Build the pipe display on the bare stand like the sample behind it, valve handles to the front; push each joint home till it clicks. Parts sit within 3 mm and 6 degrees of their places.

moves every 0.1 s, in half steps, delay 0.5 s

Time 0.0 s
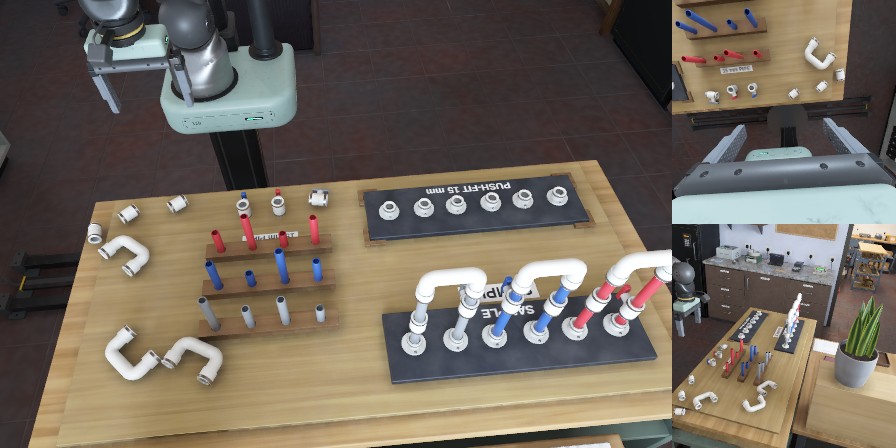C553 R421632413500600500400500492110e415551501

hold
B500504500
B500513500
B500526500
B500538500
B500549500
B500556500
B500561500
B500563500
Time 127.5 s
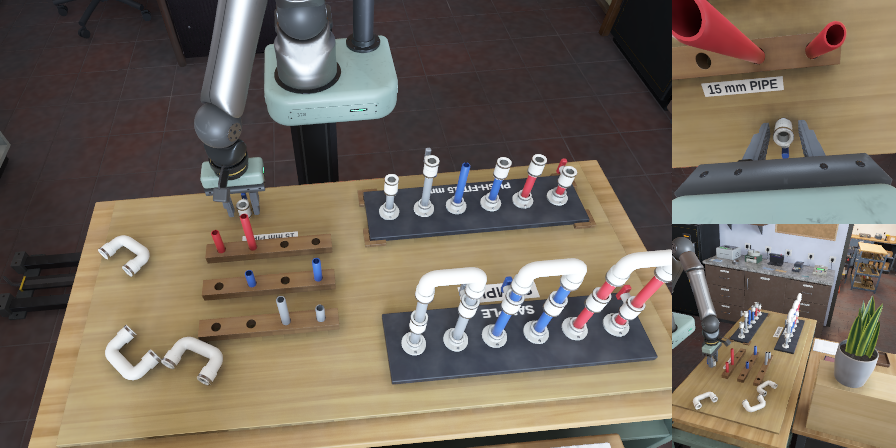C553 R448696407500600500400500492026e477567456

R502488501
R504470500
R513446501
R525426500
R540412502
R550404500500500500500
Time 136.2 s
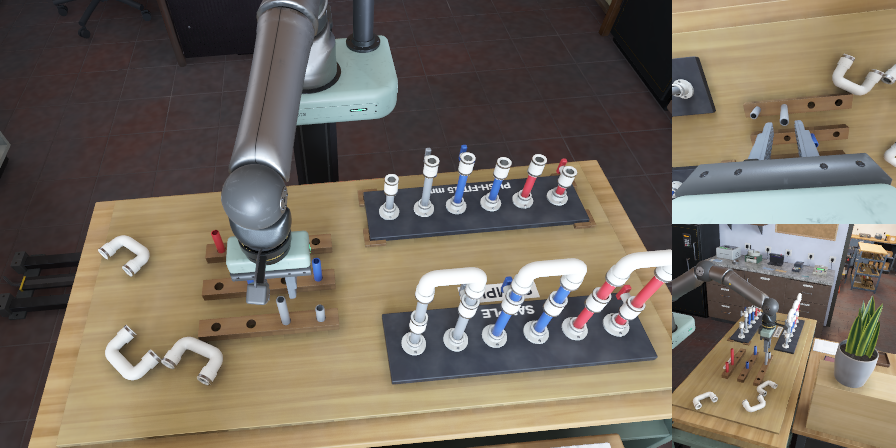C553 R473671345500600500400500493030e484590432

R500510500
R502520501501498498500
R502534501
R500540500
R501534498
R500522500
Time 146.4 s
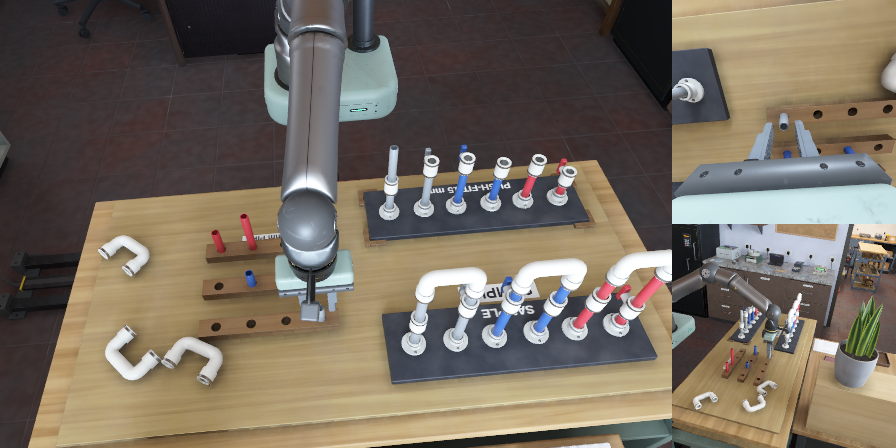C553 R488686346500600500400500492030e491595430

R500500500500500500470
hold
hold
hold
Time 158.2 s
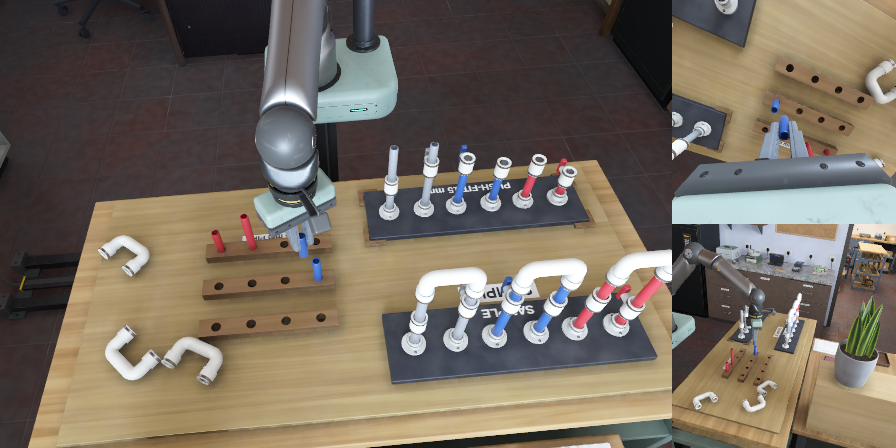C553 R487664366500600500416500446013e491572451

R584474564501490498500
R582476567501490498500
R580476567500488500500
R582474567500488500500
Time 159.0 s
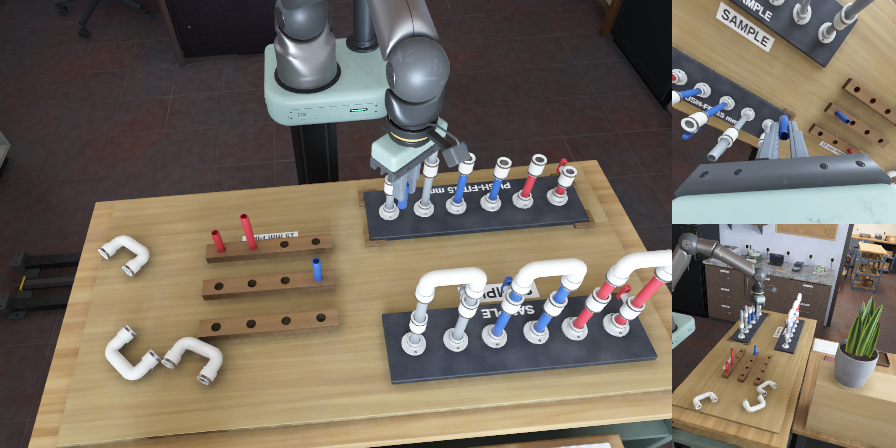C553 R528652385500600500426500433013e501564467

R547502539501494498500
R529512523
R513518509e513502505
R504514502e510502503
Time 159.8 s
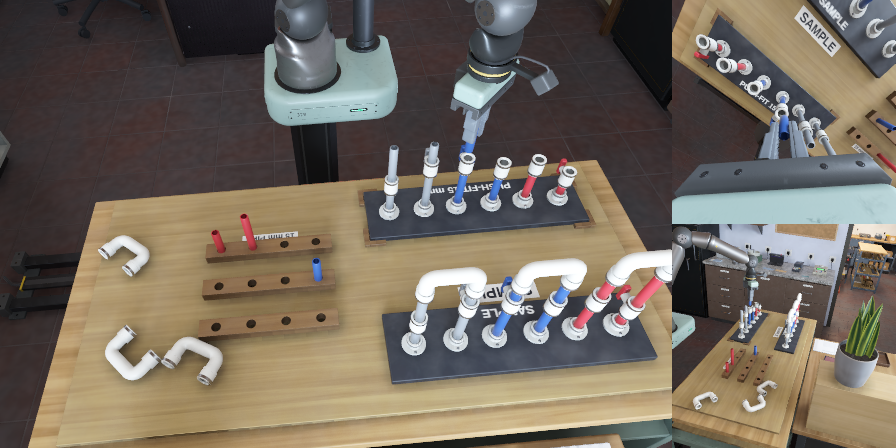C553 R554648406500600500434500425013e506561477

hold
R500506500
R500512500497500501500
R500518500
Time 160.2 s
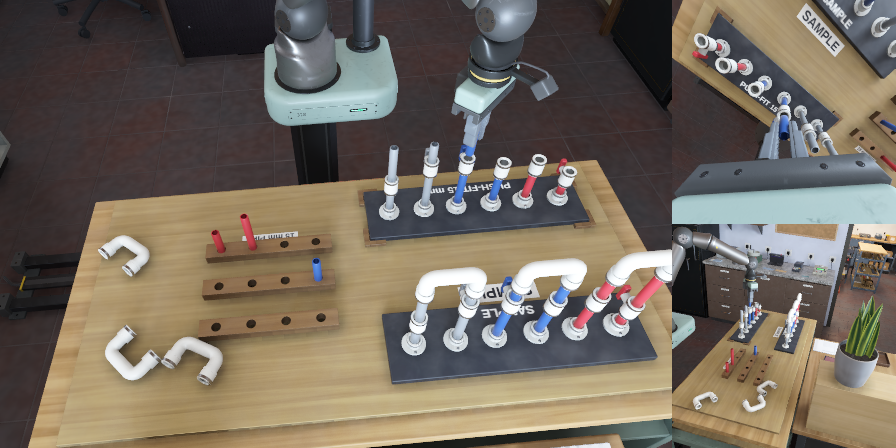C553 R554650406500600500434500424013e506562477

R499520502
R500528500
R500532500
R500534500
R500538500
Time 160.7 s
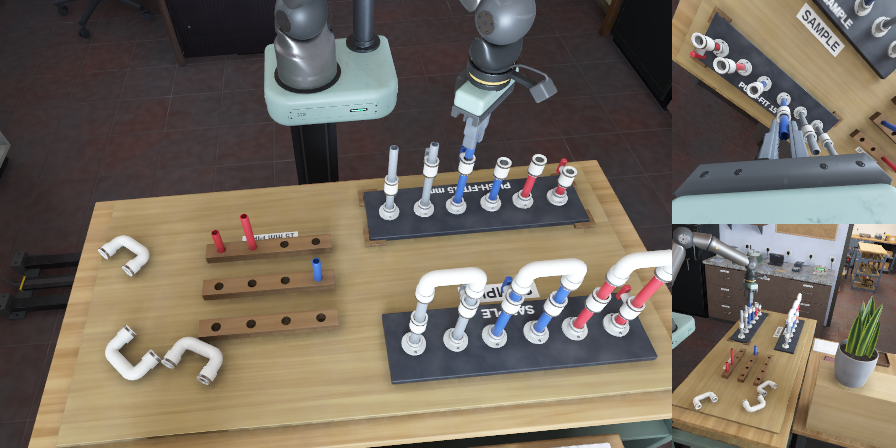C553 R554652407500600499434499425013e506562477

R500540500
hold
R500538500
hold
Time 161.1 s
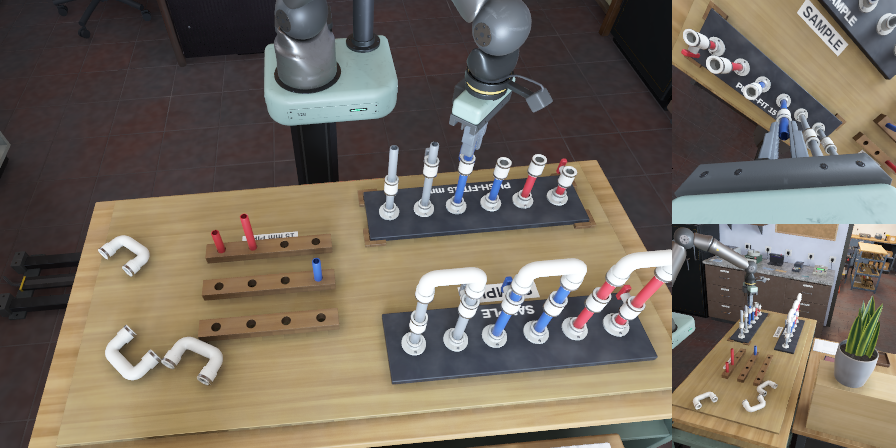C553 R554656407500600499434499425013e507562476

R500534500
R500516500
R500498500
R500494500
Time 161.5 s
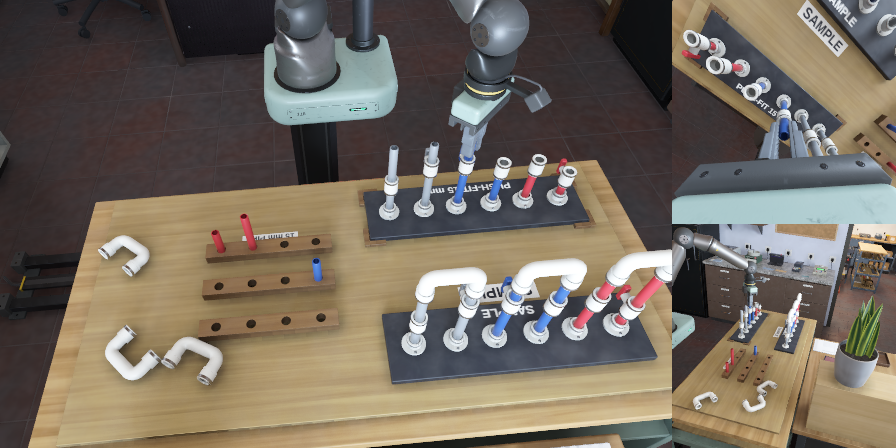C553 R554656406501600499434499425013e507562476

R499492502
hold
hold
R500492500502500501512
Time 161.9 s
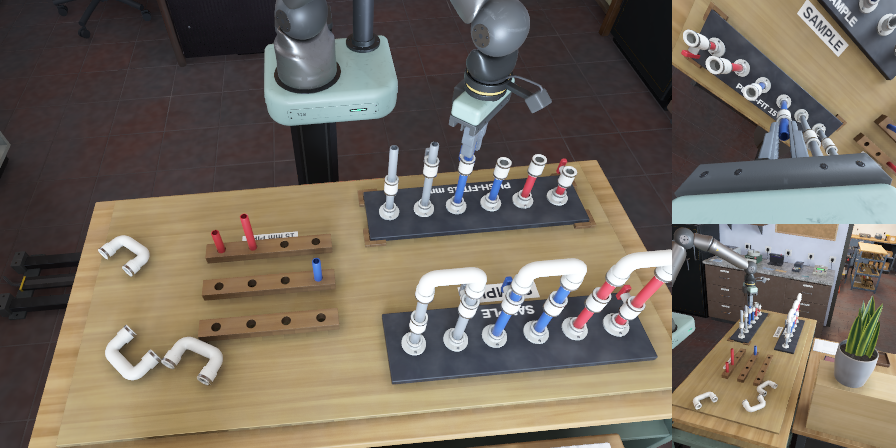C553 R554656406500600499434500425013e507563476

hold
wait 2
R499496502
R499484502
R496466498
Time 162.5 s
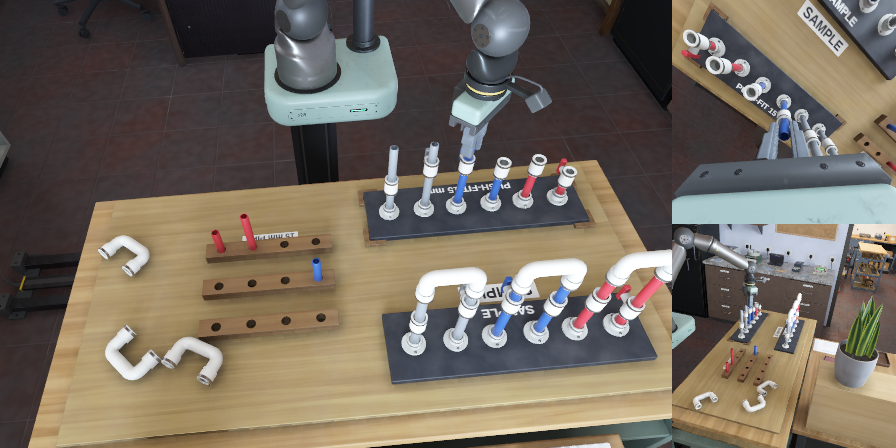C553 R555655406501600499434500425025e507562476

R490446492
R475438484500500500505
R455442473
R437458461
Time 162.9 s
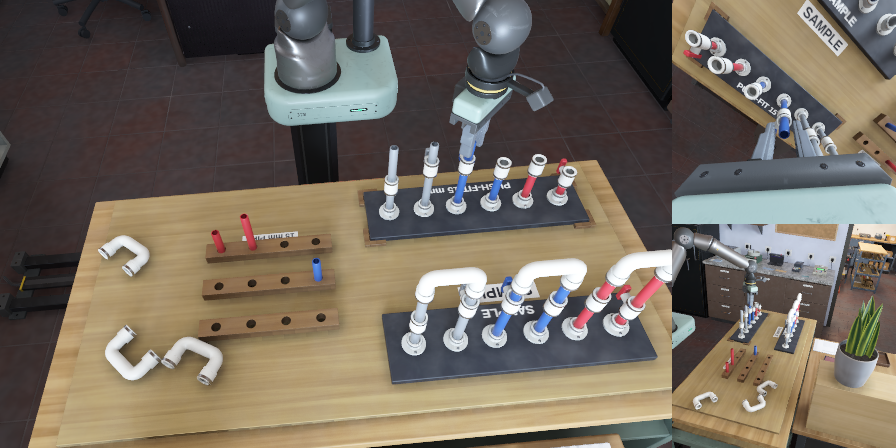C553 R554654407500600500434500425025e506562476

R419480451
R412494445
R408500443
R408502443
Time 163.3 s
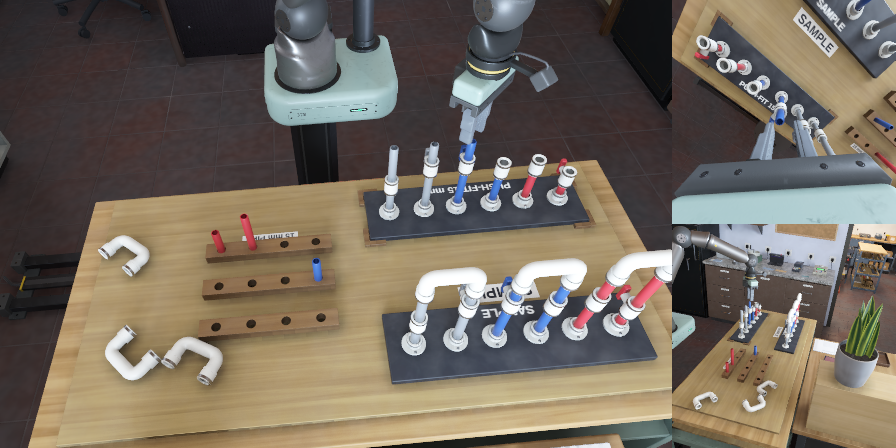C553 R550642404500600499434500425030e502560478

R408500443
R407504445499498502500
R412512447
R421528452
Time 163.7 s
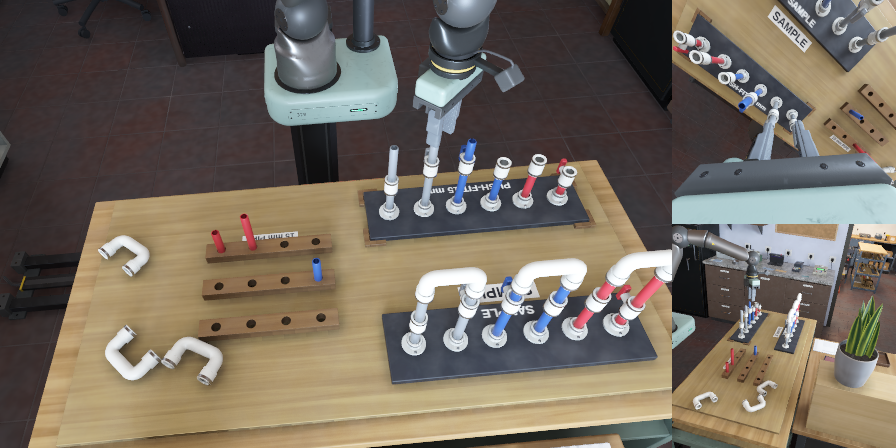C553 R533638394500600500434500425030e497560474

R430546457
R439566462500500500500e497524460
R448582467e501528457
R453590470
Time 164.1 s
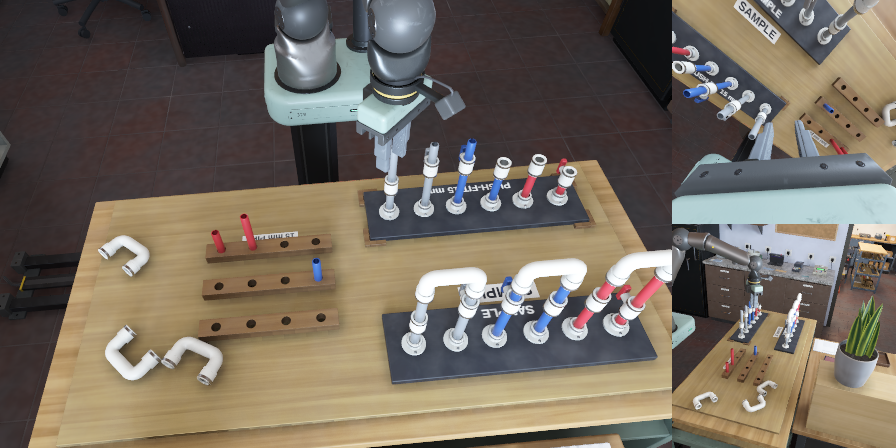C553 R512639382500600500435500424030e493562467

R454590472
R461584476
R471572482
R482552488
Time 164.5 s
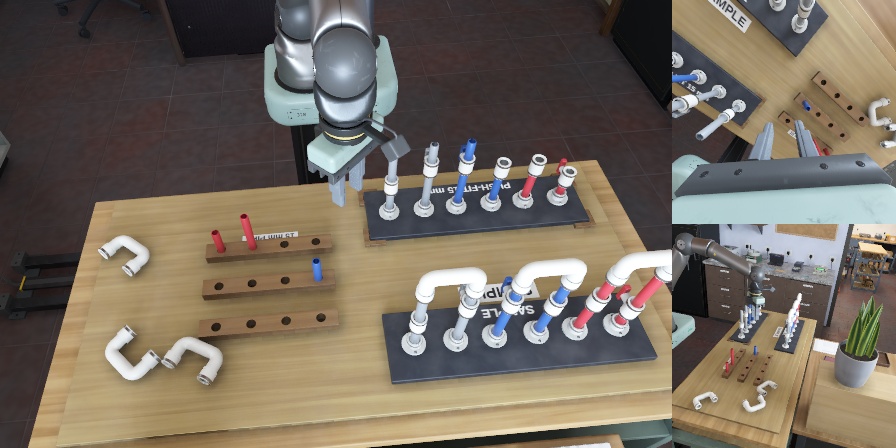C553 R497650373500600500435500424030e492568458

R491530495
R498514499
R500504500
hold
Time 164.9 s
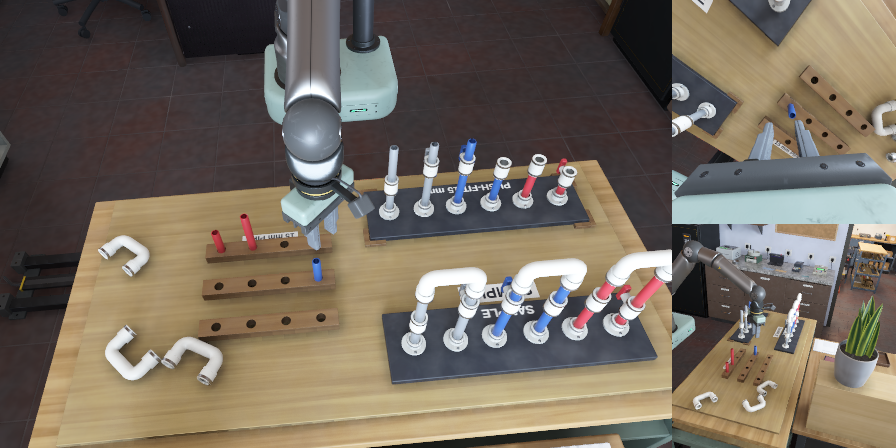C553 R488669367500600500435500424030e490574449

hold
hold
hold
R500510500
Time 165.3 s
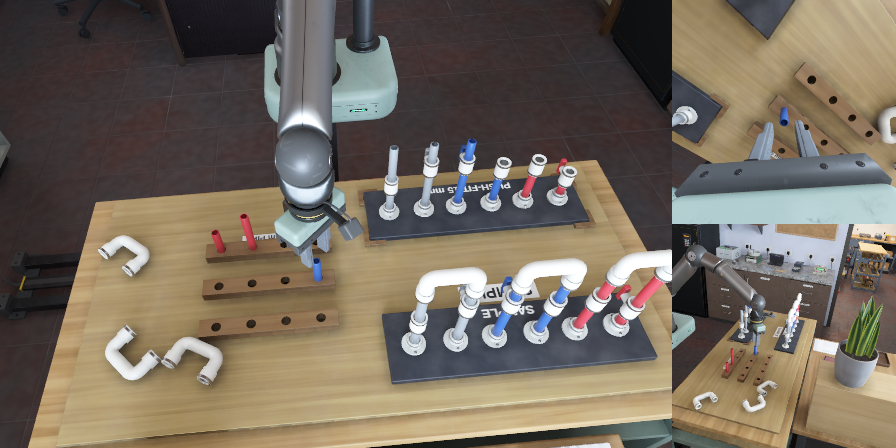C553 R486676366500600500435500424030e490576447

R500522500
R500534500
R500540500
R500534500
R500522500501500498500
R500510500
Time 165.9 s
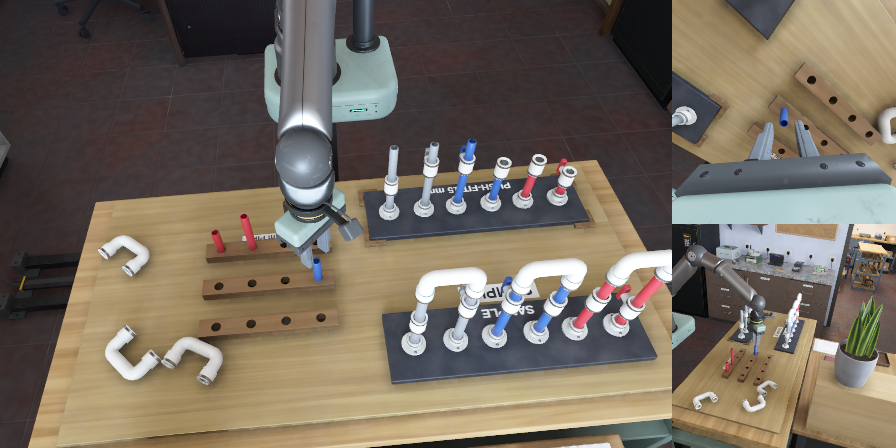C553 R486677366500600500435500424030e490576446

hold
R500500500
R500500500500500500470
hold
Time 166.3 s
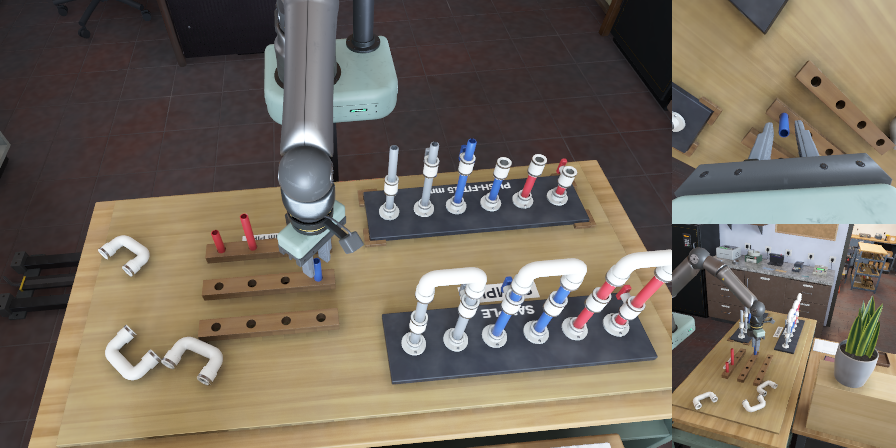C553 R486684366500600500435500424030e490579443

hold
hold
hold
hold
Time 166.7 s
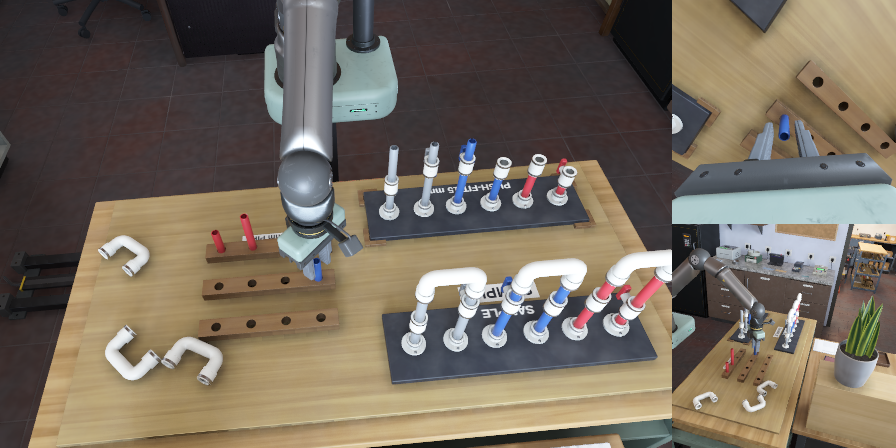C553 R486685366501600500435500424030e490579443

R500488500
R500470500
R501444503
R504422505
R516406509
R529402514
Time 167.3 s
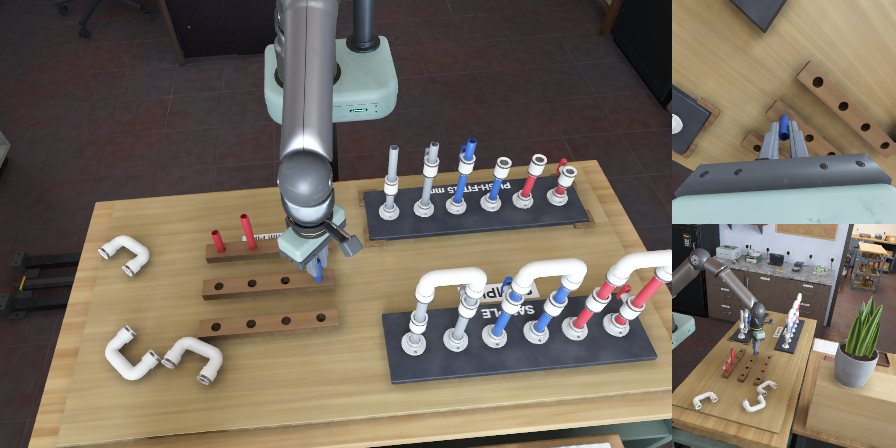C553 R486684366501600500435501424013e490579443

R541402520
R550408525e517472544
R561424531
R572444535
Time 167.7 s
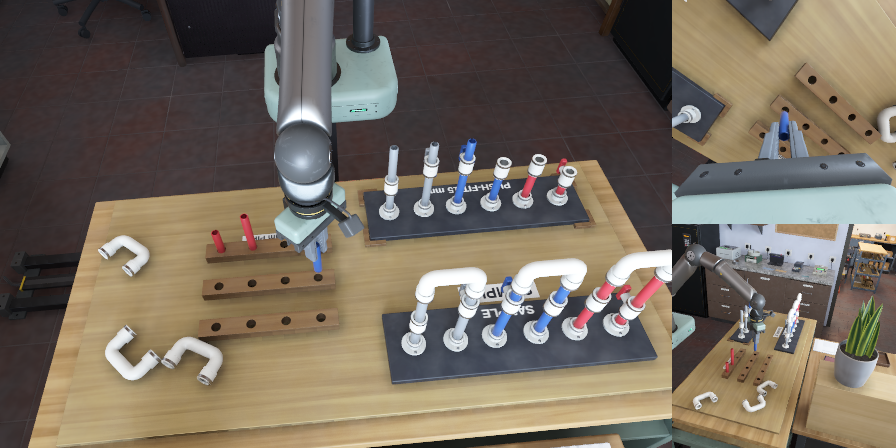C553 R488668367501600500435500424013e489573450

R583468541
R593486546
R598496549
R600498550
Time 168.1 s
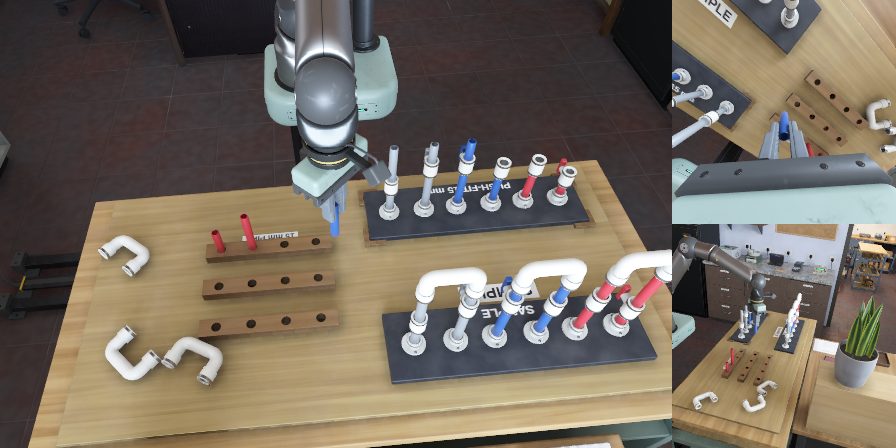C553 R499649372501600500435500424013e492567460

R600500550
R600500550
R601502553
R599502552
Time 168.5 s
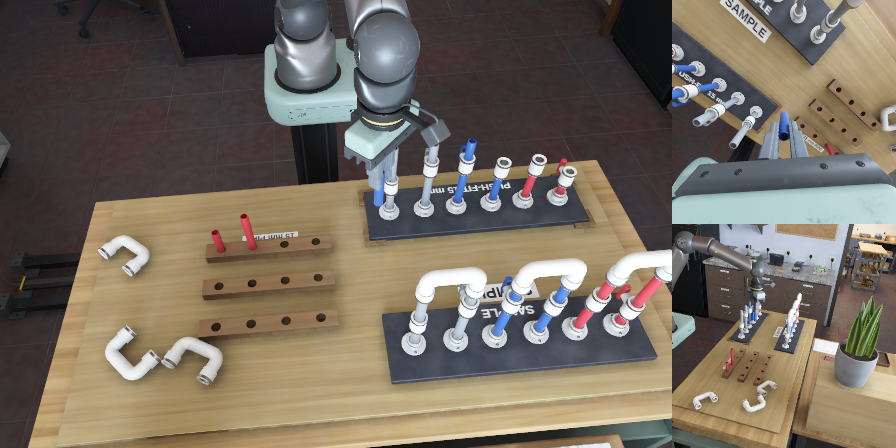C553 R518644382500600500435500424013e497564467

R600500550
R599500548
R593504546
R582510542
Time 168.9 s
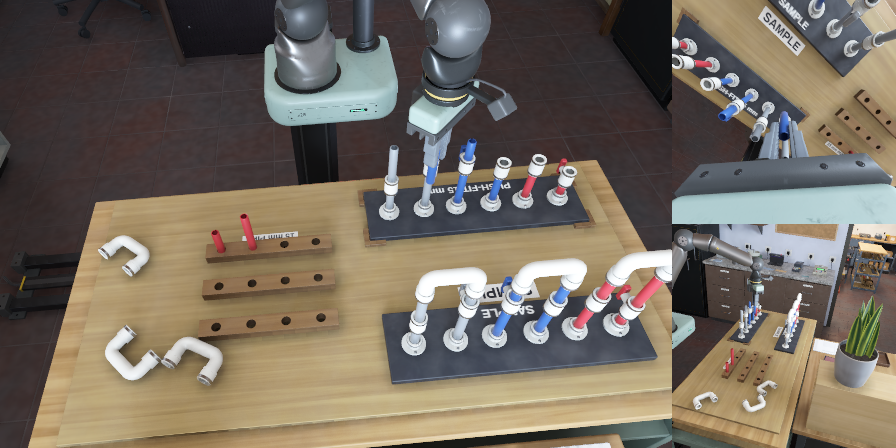C553 R541644393500600500435500424013e503563472

R561516531e534512505
R538522518
R519520508
R504516502
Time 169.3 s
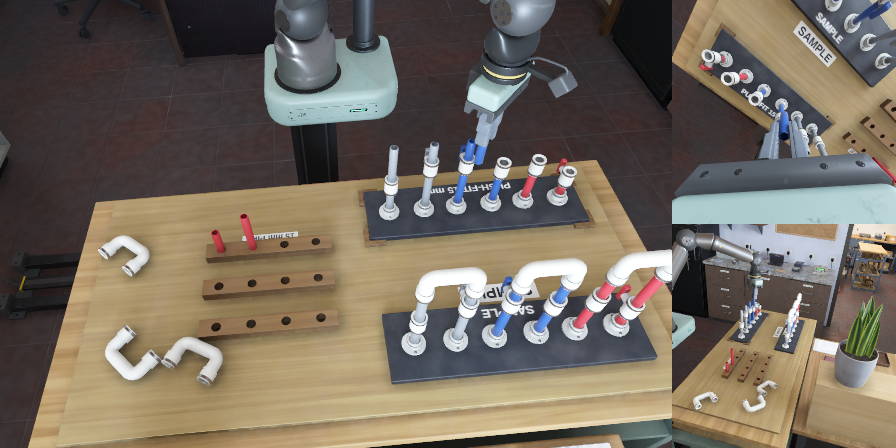C553 R562644403500600500435500424013e510564474

R500508500
hold
hold
hold
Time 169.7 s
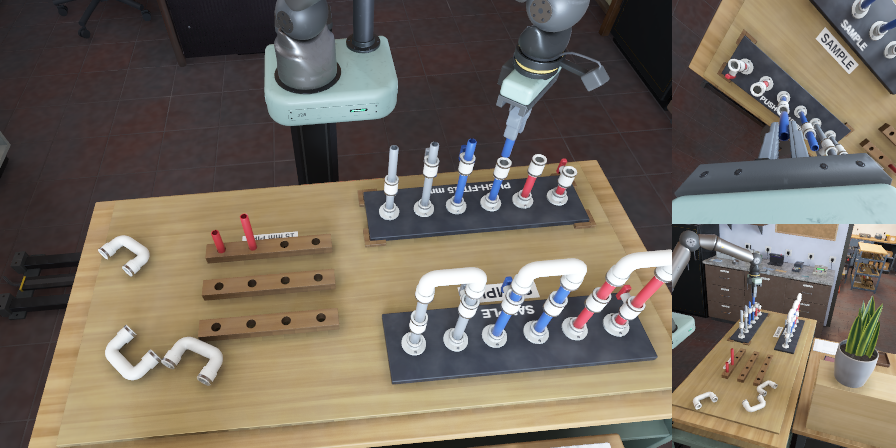C553 R572649408500600500435500424013e515567474

hold
R500506500
R500512500499500502500
R500518500
R500520500
R501528498
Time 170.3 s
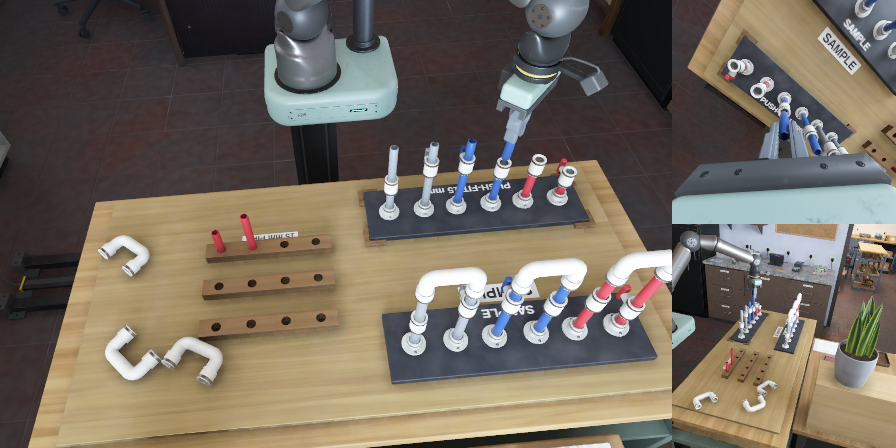C553 R572650408501600500435501424013e515567474

R501534498
R500534500
R500538500
R500540500
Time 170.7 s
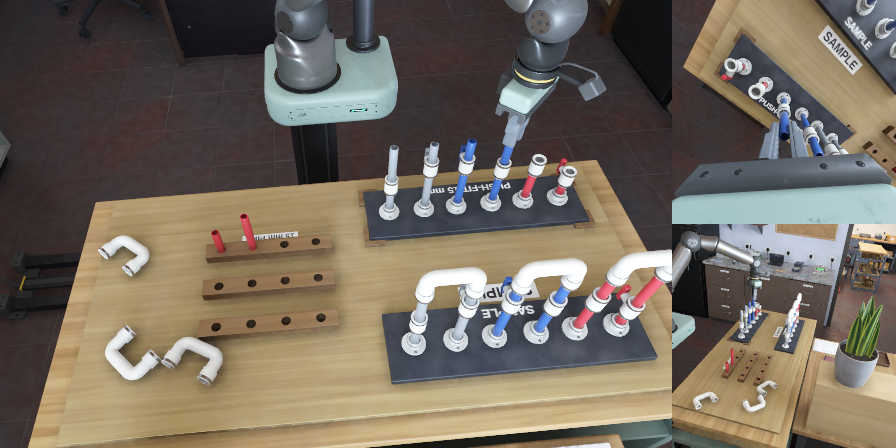C553 R572653408500600500435500424013e516567474

hold
hold
R500516500
R500498500
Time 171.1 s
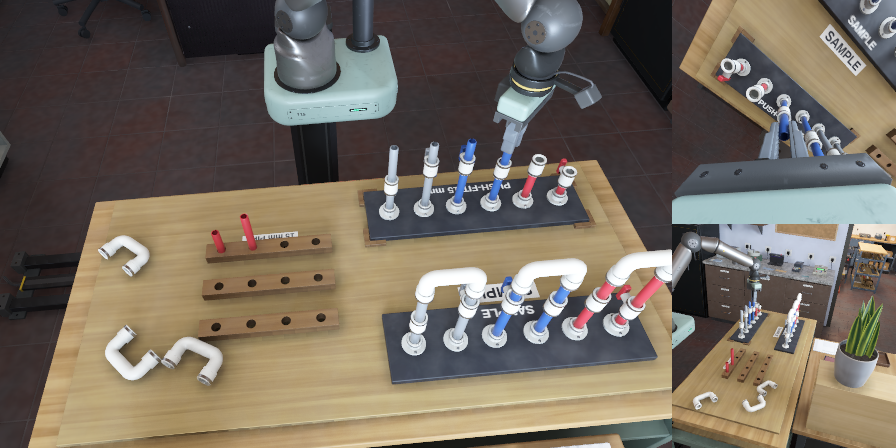C553 R572656408501600499435500424013e517568473

R500494500
hold
hold
R500494500502500501512
hold
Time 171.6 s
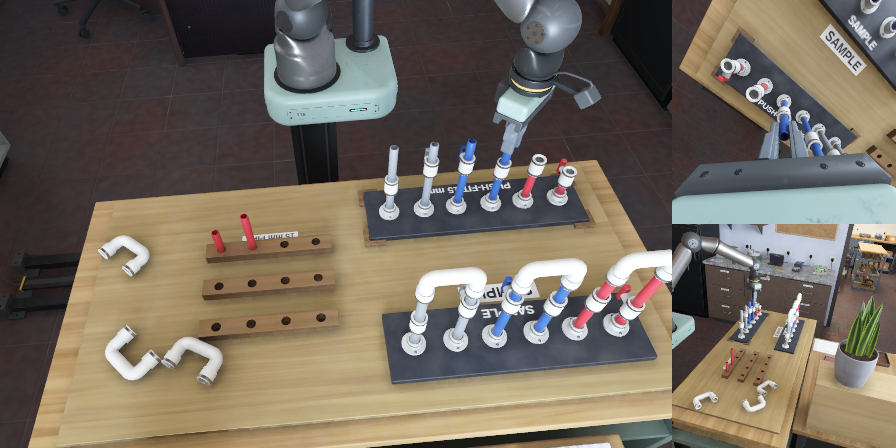C553 R572656408500600500435500424013e516568473

hold
hold
R500494500
R500482500
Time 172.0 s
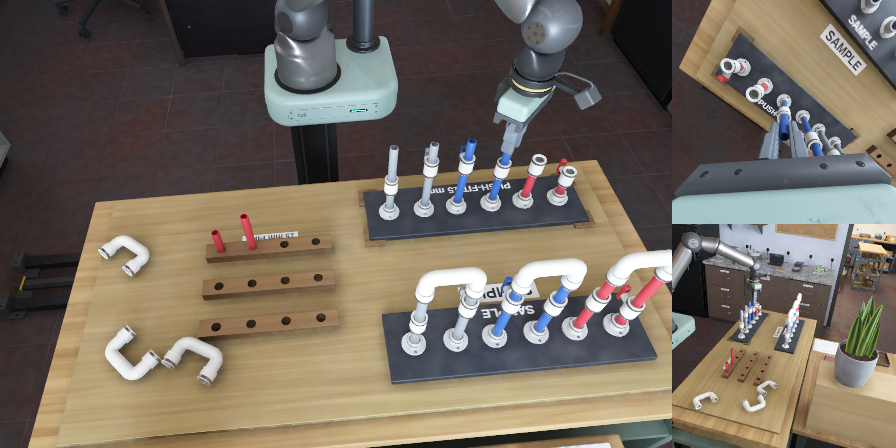C553 R572655408500600500435500424025e516568473

R494462499
R485440499
R465432492500500500505
R443442487
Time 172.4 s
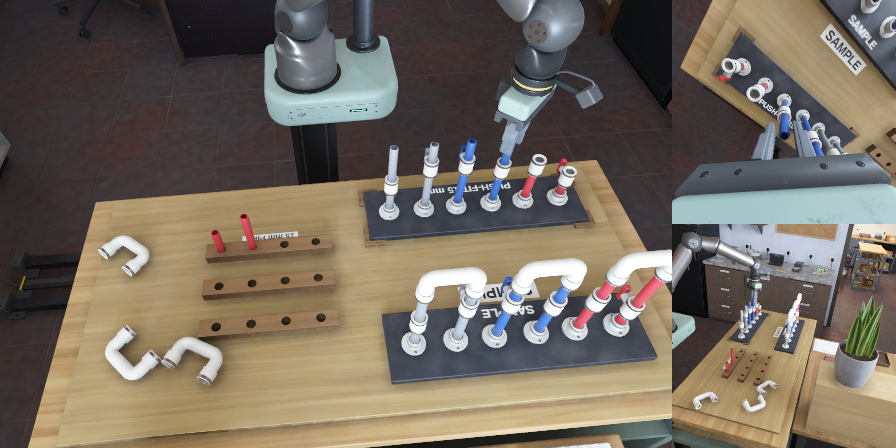C553 R572655408500600500435500424025e516568473

R420464484
R401484480
R393496478
R389500478
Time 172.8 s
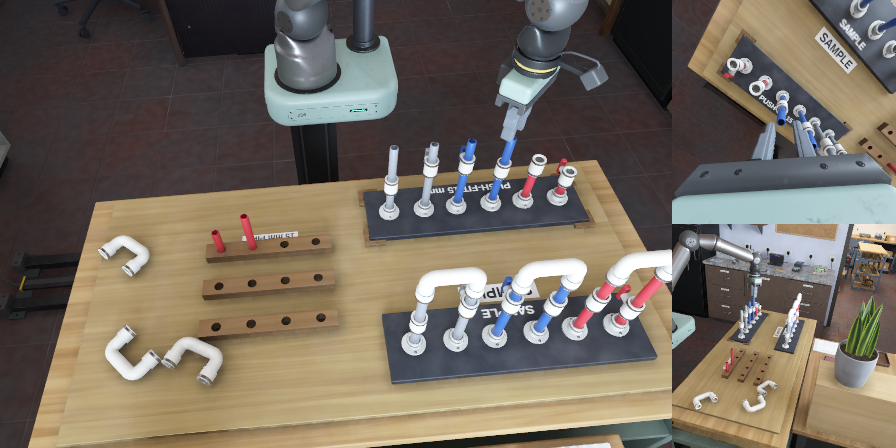C553 R568643407500600500435500424030e512565475

R389500478
R390500476
R392500477
R391500479
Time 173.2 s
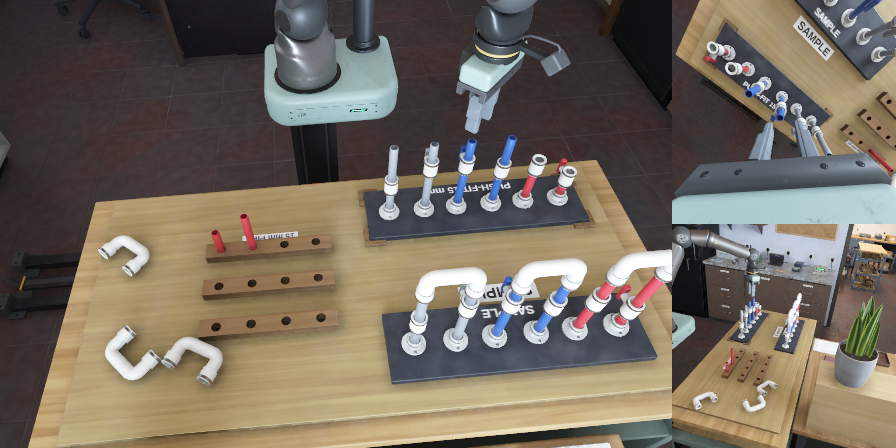C553 R548638403500600500435500424030e502560478

R391500479
R390500476
R390500476
R392500477
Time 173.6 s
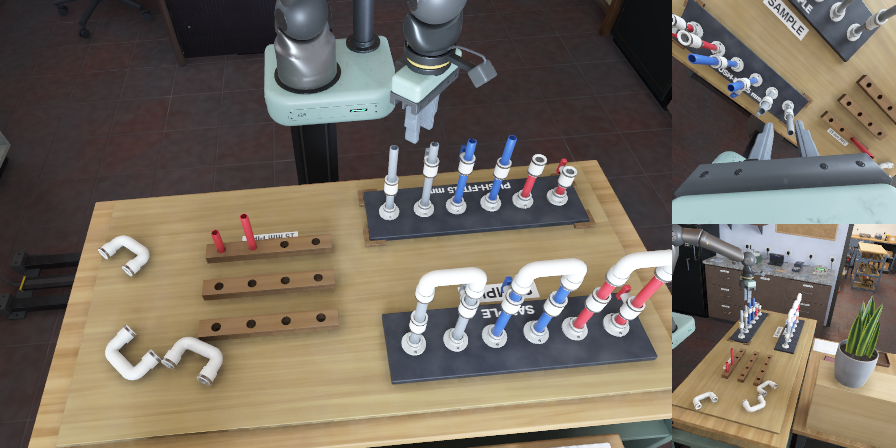C553 R524638398500600500435500424030e493557481

R390500476e487502486
R390500476
R392504477
R392506480
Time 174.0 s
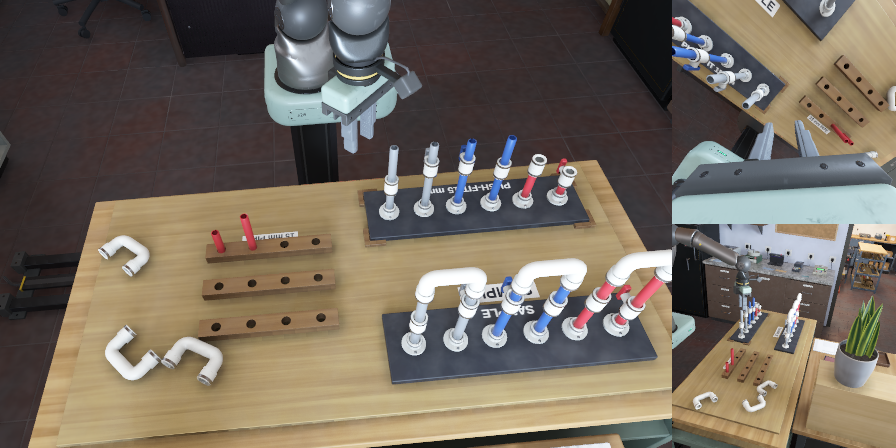C553 R499638394500600500435500424030e487556480

R401518480
R412540481
R425562484
R434580487
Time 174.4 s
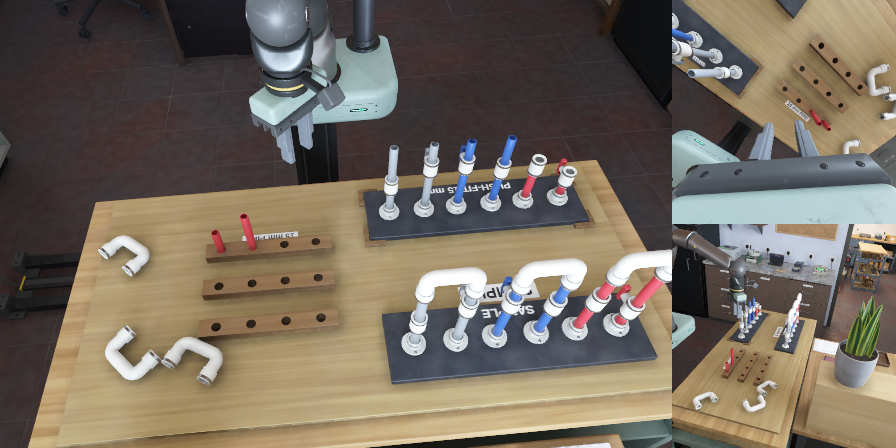C553 R475638389500600500435500424030e483557476

R440592488
R445596488499502502500
R453588490
R464576491
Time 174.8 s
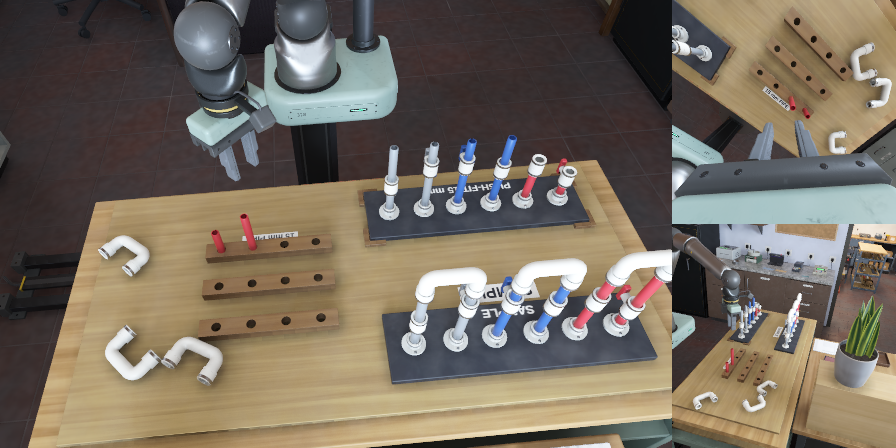C553 R455647386500600500435501424030e479561468

R475556495e495522468
R488534498
R496516498
hold
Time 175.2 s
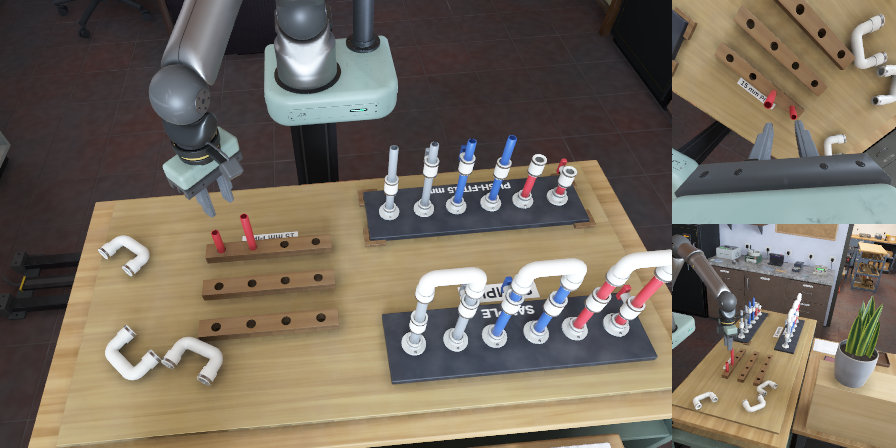C553 R443667383500600500435500424030e475567457

R500502500
hold
hold
hold
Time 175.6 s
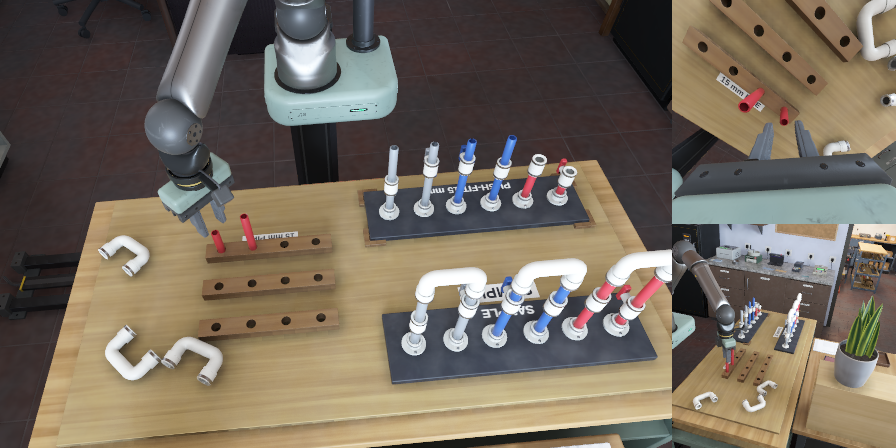C553 R440675383499600500435500424030e474570452

R500508500
R500520500
R502534501501498498500
R502540501
R500532500
R500522500
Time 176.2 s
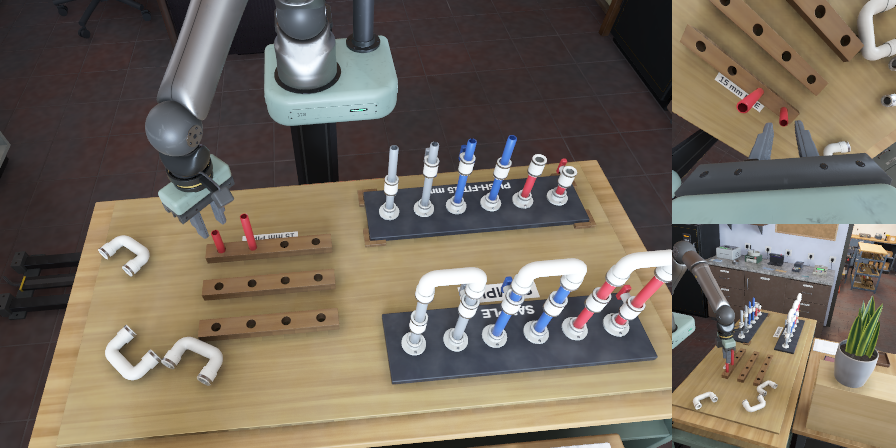C553 R440676383499600500435500424030e474571452

R500510500
hold
hold
R500500500500500500470
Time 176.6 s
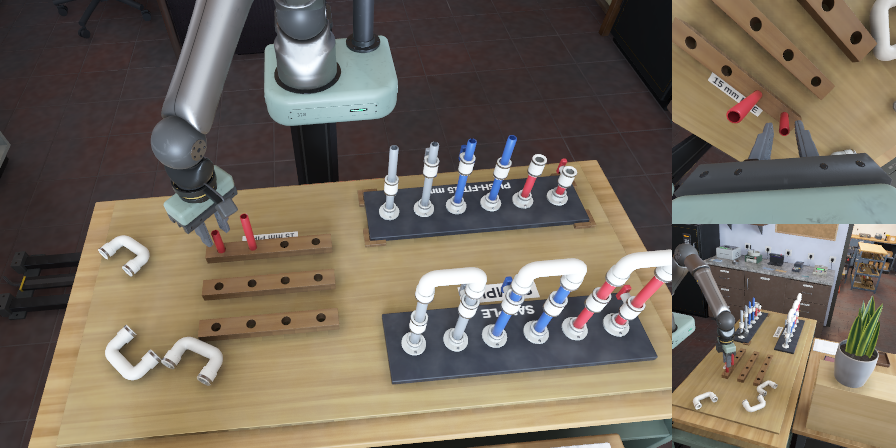C553 R440684383500600500435501424030e473573448

hold
hold
hold
hold
hold
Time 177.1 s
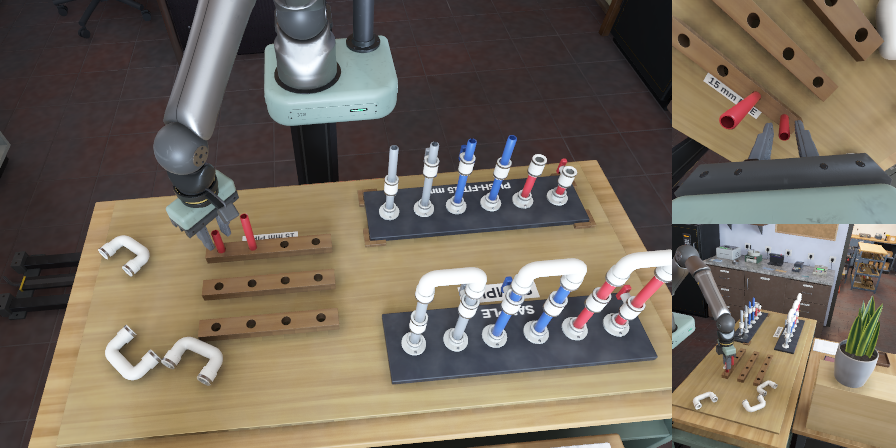C553 R440685383500600500435500424030e473574448

R500488500
R500470500
R502444501
R506424501
R519408503
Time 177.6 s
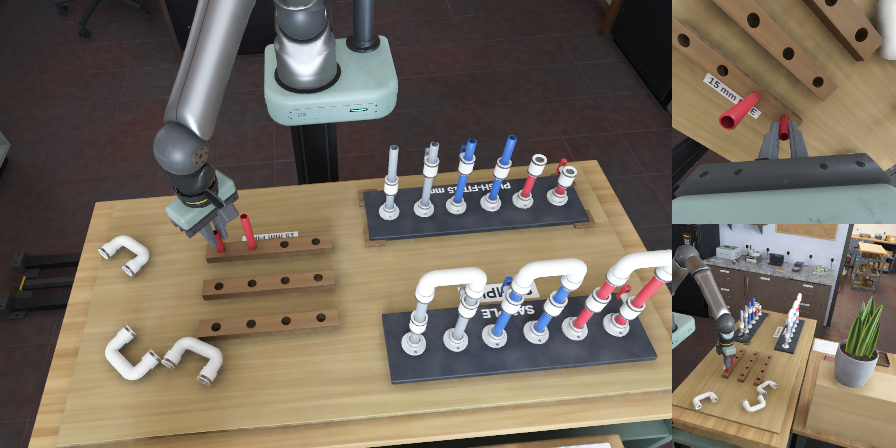C553 R440685383500600500435500424013e473574448

R530400507
R543400510
R550402509
R556404510
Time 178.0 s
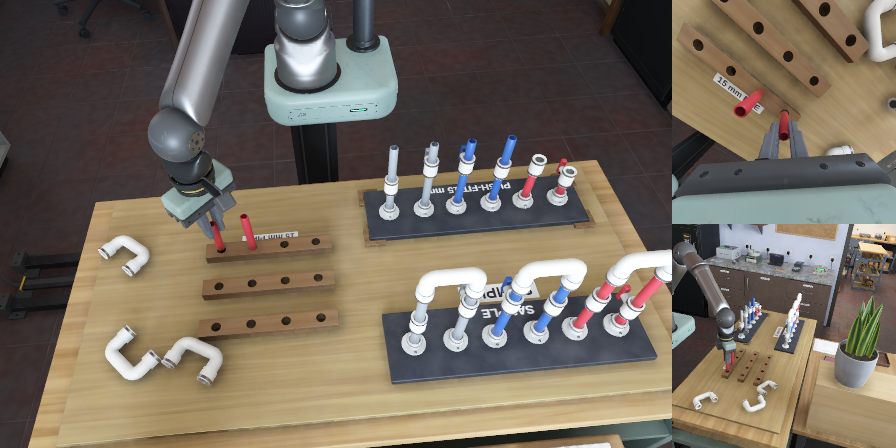C553 R440674383500600500435500424013e474570453

R558406511
R560412510
R567422511
R578442515
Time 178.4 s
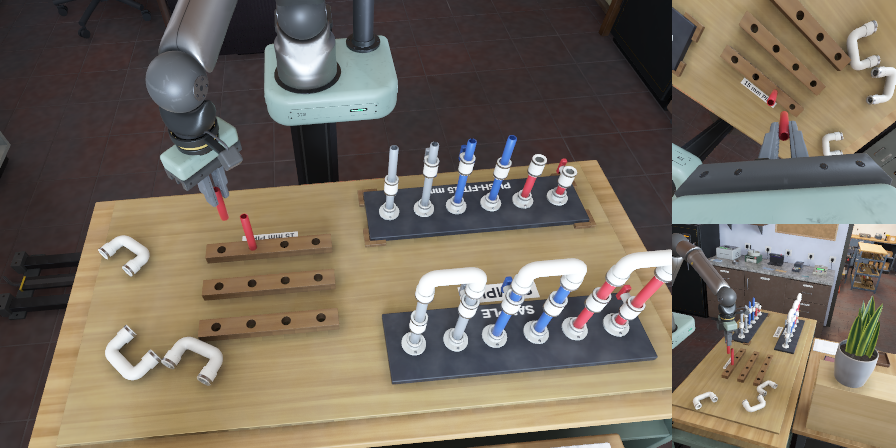C553 R449652384500600500435500424013e477562464

R589462517
R600482518
R607496522
R611502522
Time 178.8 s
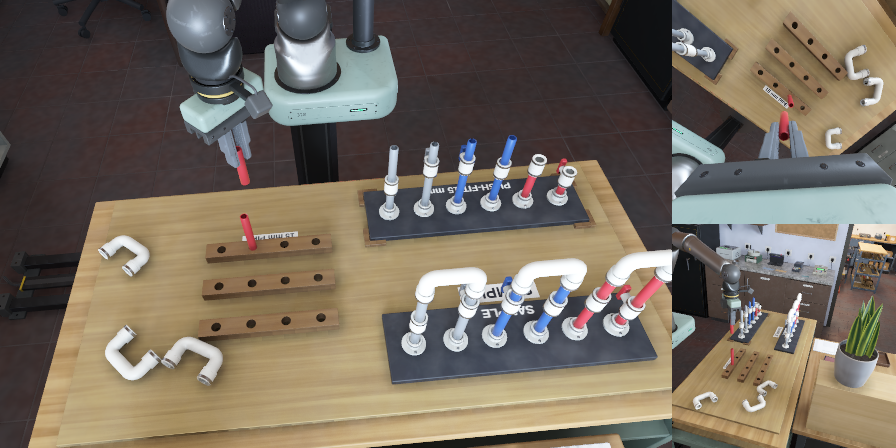C553 R463633387500600500435500424013e480558474

R612500520
R609500521
R609500521e528502506
R609500521
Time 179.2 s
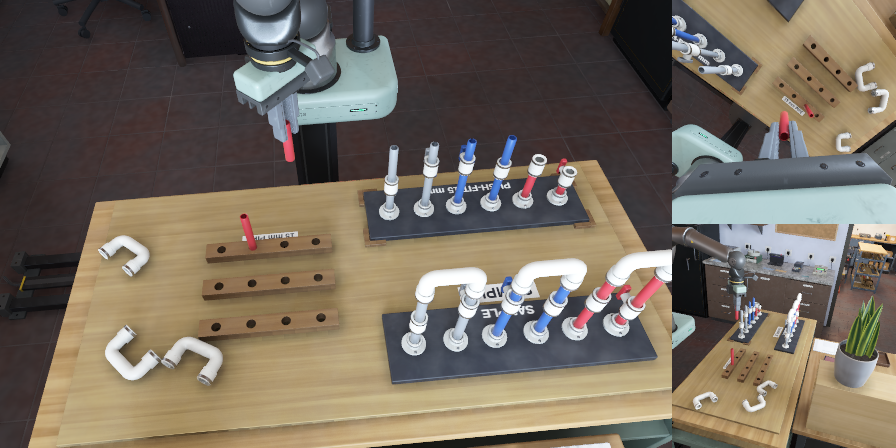C553 R484627391500600500435500424013e484556480

R612500520
R609500521
R609502521
R609500521
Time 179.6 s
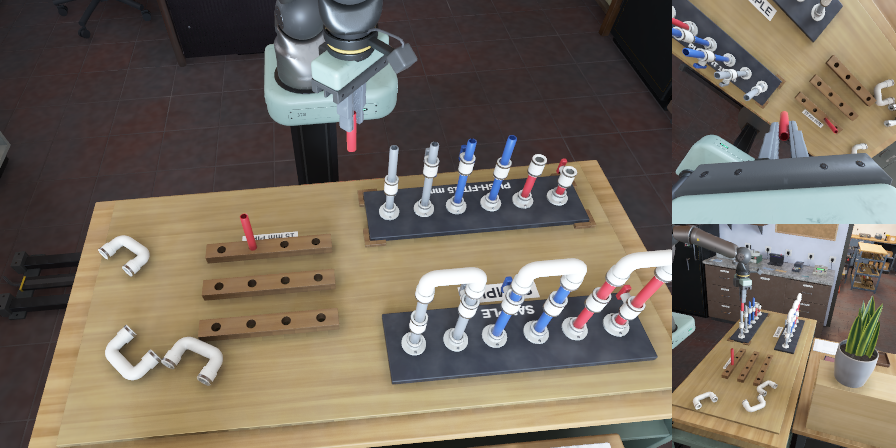C553 R508627395500600500435500424013e489556482

R609500521
R609500521
R611502522
R609502521
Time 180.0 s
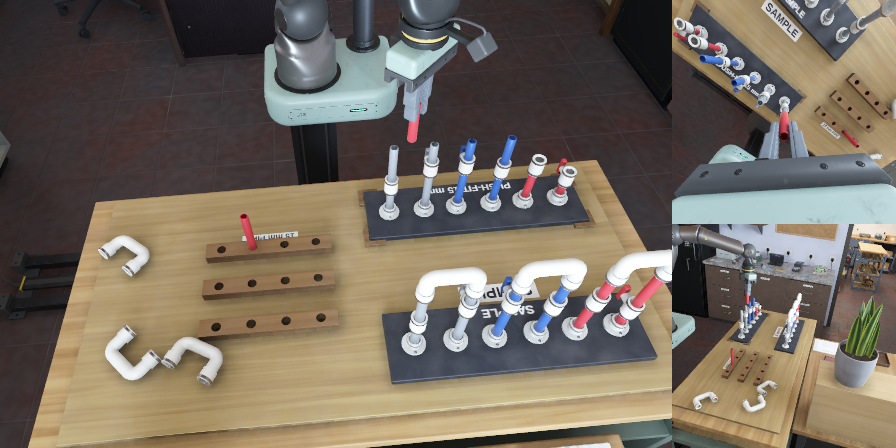C553 R533628399500600500435500424013e496558481

R606506519
R598522517
R589540517
R570560513e548528492
